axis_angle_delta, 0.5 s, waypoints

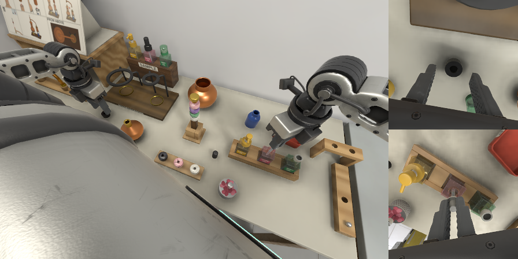R 392 -15 123, 0 0 -100, 86 -51 0, 10. L 200 557 44, 0 0 -100, 16 -99 0, 51. Base. Head 37 57. Camera 96 42 502, 43 33 -84, 60 -80 0

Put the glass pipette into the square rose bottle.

right position: 0.0 0.0 -1.0; gripper: 0.8
left position: 0.0 0.0 0.0
base: 0.0 0.0 0.0
